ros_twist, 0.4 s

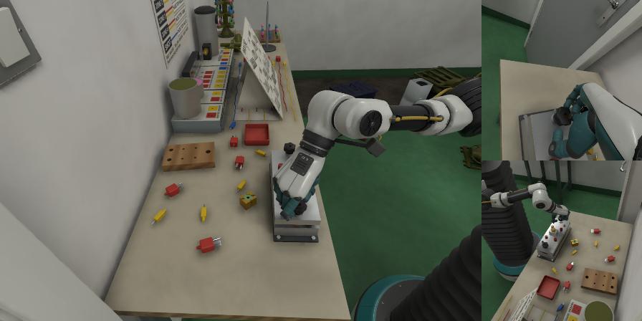R 485 -299 83, -2 -1 -100, 88 48 -2, 24, tips 17 20 106, 16 74 108, 6 43 74, -10 40 66, -21 39 59. Base. Camera 701 2 550, -21 -71 -67, -95 32 -4

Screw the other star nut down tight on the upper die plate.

twist: {linear: {x: 0.002, y: 0.003, z: 0.000}, angular: {x: 0.01, y: 0.01, z: 2.00}}
gripper: {position: 0.018}
thumb: {thumb_x: 0.000, thumb_y: 0.000, thumb_z: 0.000}
index: {index_x: 0.000, index_y: 0.002, index_z: -0.002}
middle: {middle_x: 0.000, middle_y: 0.000, middle_z: 0.000}
ring: {ring_x: 0.000, ring_y: 0.000, ring_z: 0.000}
little: {little_x: 0.000, little_y: 0.000, little_z: 0.000}
cmd_vel: {linear: {x: 0.000, y: 0.000}, angular: {z: 0.000}}
